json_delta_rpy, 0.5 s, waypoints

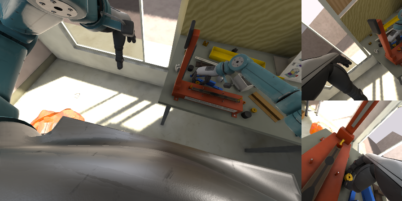R 552 -159 815, 0 2 -100, 33 94 2, 18, tips 14 26 124, 24 60 125, 6 59 125. L 387 158 1107, 0 0 -100, -100 0 0, 96, tips 15 12 123, 21 -106 124, 4 -106 125. Base. Camera 121 14 1360, 42 10 -90, 24 -97 0

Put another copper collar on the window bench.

{"right": {"position": {"x": -0.2, "y": 0.0, "z": -1.1}, "rotation": {"roll": 0.0, "pitch": 0.0, "yaw": 0.1}, "grip": 0.27, "thumb": {"thumb_x": -0.1, "thumb_y": -4.6, "thumb_z": 0.0}, "index": {"index_x": 0.1, "index_y": 4.5, "index_z": 0.1}, "middle": {"middle_x": 0.0, "middle_y": 3.6, "middle_z": -0.3}}, "left": {"position": {"x": 0.2, "y": 0.0, "z": 0.0}}}
